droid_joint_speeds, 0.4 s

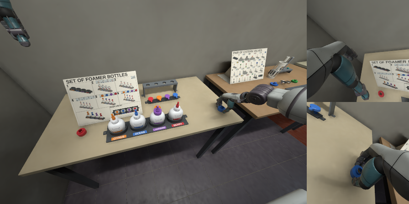R joints 132 96 -125 106 63 -38 31, 587 -639 26, 0 0 -100, 99 -14 0, 40, tips 22 29 153, 33 90 154, 9 90 154. L joints -4 131 52 107 91 -83 79, 700 300 501, -2 0 -100, -85 -52 1, 119, tips 21 14 152, 30 -130 154, 6 -130 154. Torso joints 439. Base. Head -14 44. Camera 216 -21 577, 70 -18 -69, -25 -97 0

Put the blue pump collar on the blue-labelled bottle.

[0.01, 0.03, 0.21, 0.19, 0.23, -0.17, -0.34, 0.79, 0.000, 0.000, 0.000, 0.000, 0.000, 0.000, 0.000, 0.000, 0.000, 0.00, 0.00, 0.00, 0.00, 0.00, 0.00, 0.00, 0.00, 0.000, 0.000, 0.000, 0.000, 0.000, 0.000, 0.000, 0.000, 0.000, 0.000, 0.000, 0.000, 0.000, 0.00, 0.00]
